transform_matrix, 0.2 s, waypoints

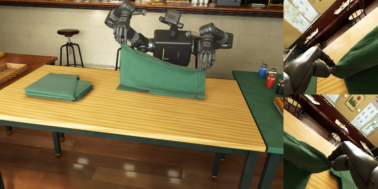R 692 -315 1028, 24 -3 -97, 96 -14 24, 0, tips 12 44 124, 21 46 124, 1 53 128, -12 47 121, -28 49 109. L 803 98 932, 24 -4 -97, -96 15 -24, 0, tips 17 -37 125, 22 -53 126, 8 -50 127, -12 -47 122, -28 -49 109. Base. Camera 2035 -177 1339, -91 -2 -42, -4 100 2
right matrix: 0.143 0.960 0.239 0.692 0.990 -0.139 -0.031 -0.315 0.003 0.241 -0.970 1.028; gripper: 0.000; thumb: 0.012 0.044 0.124; index: 0.021 0.046 0.124; middle: 0.001 0.053 0.128; ring: -0.012 0.047 0.121; little: -0.028 0.049 0.109
left matrix: -0.151 -0.960 0.237 0.803 -0.989 0.146 -0.038 0.098 0.002 -0.240 -0.971 0.932; gripper: 0.000; thumb: 0.017 -0.037 0.125; index: 0.022 -0.053 0.126; middle: 0.008 -0.050 0.127; ring: -0.012 -0.047 0.122; little: -0.028 -0.049 0.109
base: 0.000 0.000 0.000

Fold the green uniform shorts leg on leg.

right matrix: 0.151 0.959 0.240 0.691 0.988 -0.147 -0.036 -0.315 0.001 0.243 -0.970 1.027; thumb: 0.019 0.072 0.109; index: 0.019 0.031 0.117; middle: 0.005 0.039 0.120; ring: -0.012 0.047 0.122; little: -0.028 0.050 0.109
left matrix: -0.150 -0.959 0.238 0.802 -0.989 0.146 -0.038 0.098 0.002 -0.241 -0.970 0.932; thumb: 0.019 -0.071 0.109; index: 0.019 -0.032 0.117; middle: 0.005 -0.040 0.121
